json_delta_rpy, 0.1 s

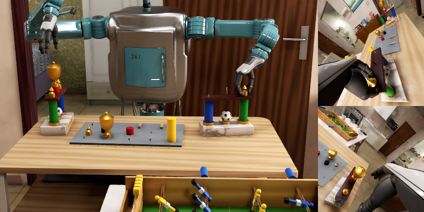R 462 -329 317, 0 0 -100, 100 0 0, 96, tips 15 -12 123, 21 106 124, 4 106 125. L 466 468 167, -1 1 -100, -72 70 1, 25, tips 15 -26 124, 24 -67 126, 7 -67 125. Base. Camera 2275 473 617, -94 -18 -27, -19 98 -1

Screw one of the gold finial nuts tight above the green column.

{"left": {"position": {"x": 0.5, "y": -0.4, "z": -0.2}, "rotation": {"roll": 0.1, "pitch": -0.1, "yaw": 9.8}}}
